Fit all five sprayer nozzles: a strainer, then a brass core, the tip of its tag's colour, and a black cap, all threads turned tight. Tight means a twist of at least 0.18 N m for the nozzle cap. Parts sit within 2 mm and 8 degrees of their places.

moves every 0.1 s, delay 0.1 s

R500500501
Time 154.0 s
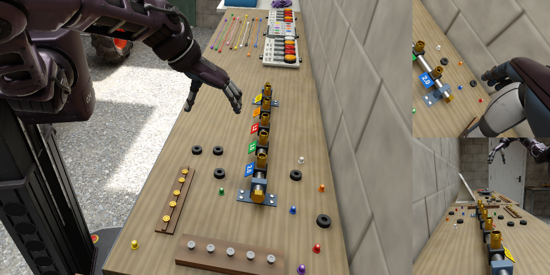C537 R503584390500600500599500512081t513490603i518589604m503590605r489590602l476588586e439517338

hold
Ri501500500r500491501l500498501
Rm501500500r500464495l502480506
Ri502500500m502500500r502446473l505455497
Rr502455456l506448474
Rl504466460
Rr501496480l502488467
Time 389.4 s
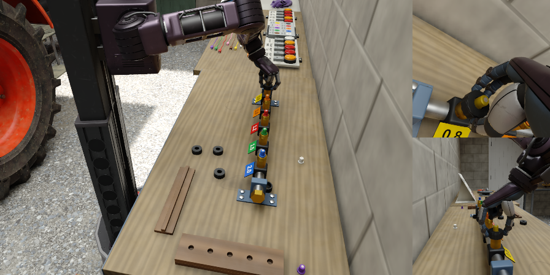C537 R560636515500600500584500446030t505518604i522561606m505560605r491536547l482535543e528559470

Rt506493501i498506500m500506500r501497504l501498504
Rt505498501i498502500m501502500r500499505l500499503
Rl501498503
Rr500500503l501499502
R499497500500499500500t501499500i500501500m500501500l501499502
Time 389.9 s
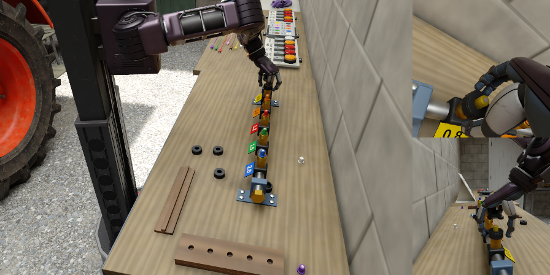C537 R560636515500600500584500445043t512511605i520567605m505567605r491534553l482533547e528559470

R499491501500494500500r500500502e498487498
R499484500500489500500l500500501e497479496
R498477500500485500500m500501500l500500501e496474490
R496473498500482500500r500500501
R494472495500481500500l500500501
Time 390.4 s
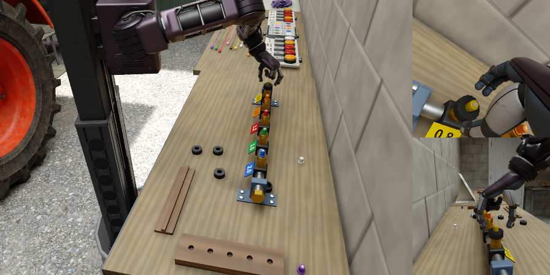C537 R560629515500600500591500459045t513510604i520568605m505568605r492534555l482532549e527552468

R491475490500480500500
R486481485500480500500
R481488481500480500500
R477496476500481500500
R475503473500481500500
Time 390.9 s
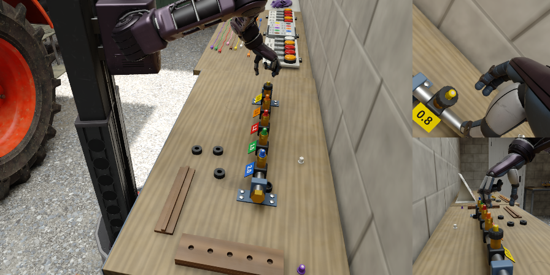C537 R554620509500600500600500493045t513510604i520568605m505568605r492534556l482532550e524542453

R474508472500480501500
R474511473500480501500
R474513473500480500500e493514456
R475516474500481500500e493526452
R475518474500481501500e490534449
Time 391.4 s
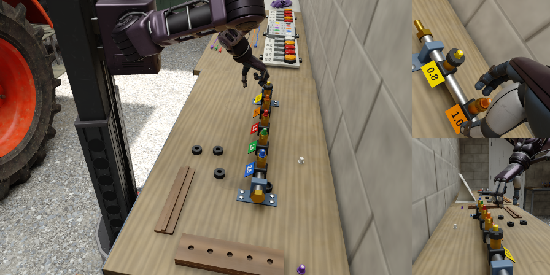C537 R541625495501600500596499527045t513510604i520568605m505568605r492534556l482532550e521544433

R476518475499481501500e485537449
R477519476500480500500e479537451
R477520476500480500500e474537453
R477521476500481500500e471531457
R477522476500480500500e467530462
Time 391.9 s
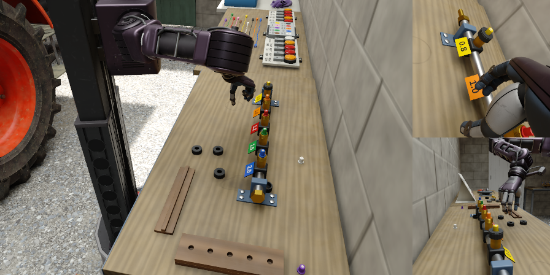C537 R530634482500600500582500557045t513510604i520568605m505568605r492534556l482532550e513562408

R478522478500480500500e466526465
R480522479500480500500e467520472
R483521482499480500500e472515478
R487517486499481500500e479509485
R491514490500484500500e485506490
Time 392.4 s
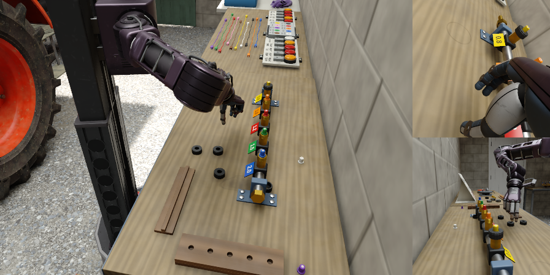C537 R520645471500600500558500581045t513510604i520568605m505568605r492534556l482532550e497573393

R494510494500488500500e491503494
R497505497
R499501500500498500500
hold
hold
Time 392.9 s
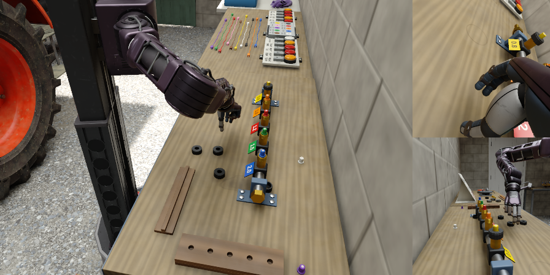C537 R518648469500600500546500589045t513510604i520568605m505568605r492534556l482532550e493575390

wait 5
B499500498
B495501487
B489502470
R498500501 B482504452
B477505440
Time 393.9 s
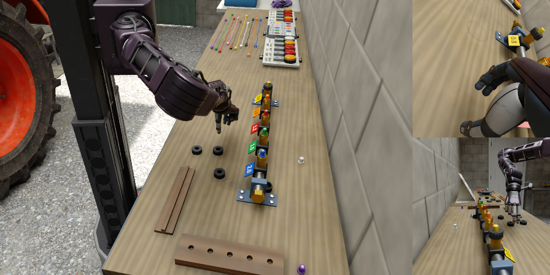C537 R514649465500600500551500586045t513510604i520568605m505568605r492534556l482532550e487575388

B475505434
B477505438
B481504448
B488503466
B495501485
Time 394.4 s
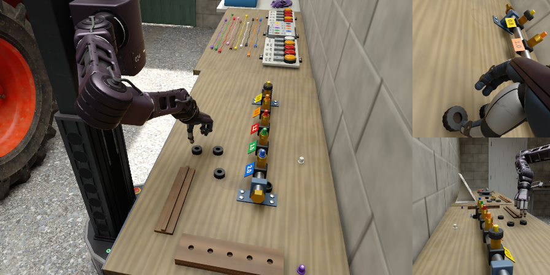C537 R494648451501600500568500574045t513510604i520568605m505568605r492534556l482532550e452575381

hold
hold
hold
hold
hold
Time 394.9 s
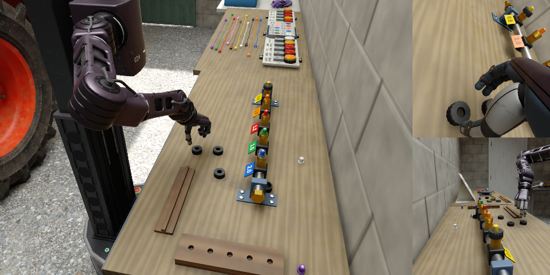C537 R493649450500600500568500573045t513510604i520568605m505568605r492534556l482532550e448575381

R500508501t500504500i500498500m500499500
R501517501t500508499i499496499m500496499r500500498l500501498
R500523500t500503500i500499500m500499500r500500499l500501500
R500522501t500499500m500499500r500500501
R500516501i500501500r500500501
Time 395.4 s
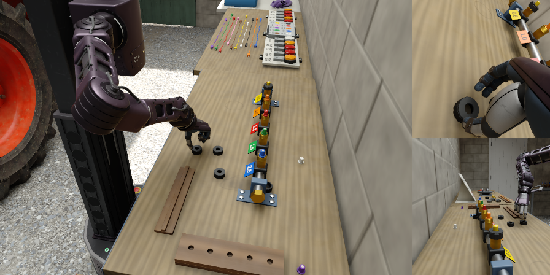C537 R493655450500600500568500573038t513515604i520566605m505566605r492534554l482533549e449578381

R500511501
R500506501
R500504501
hold
hold
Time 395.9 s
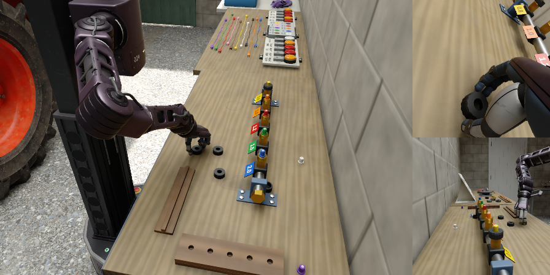C537 R493660450500600500568500573041t513513604i520566605m505566605r492534556l482533550e450582382

hold
Rt500505500i500495500m500495500
hold
Rt500505500
Rt500504500i500496500m500496500
Rt500504500i500496500m500496500
Rt500501500i500496500m500495500
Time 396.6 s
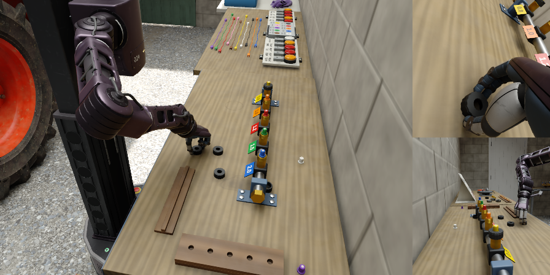C537 R493660450500600500568500573031t513517604i520561605m505561605r492534556l482533550e450582382

Ri500501500m500499500
Rt500506499i500499500m500499499r500500499
Rt501511498i500498500m500497499r500500497l500500498
Ri500496499l501500498
Ri499495499m500495499
Rm500494498r500500498l501501498
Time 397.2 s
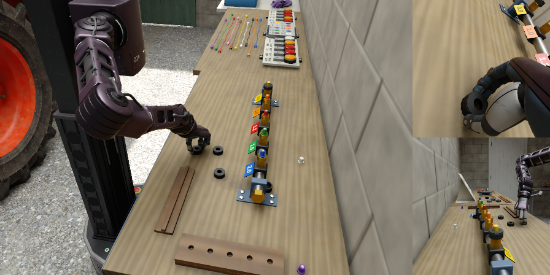C537 R493660450500600500568500573028t513519604i520560605m505560605r492534553l482533548e450582382

Rr500500498
Rr500500498l500500498
hold
R500499502t500509498m500495499r500500498l500500498
R503491504500499500500
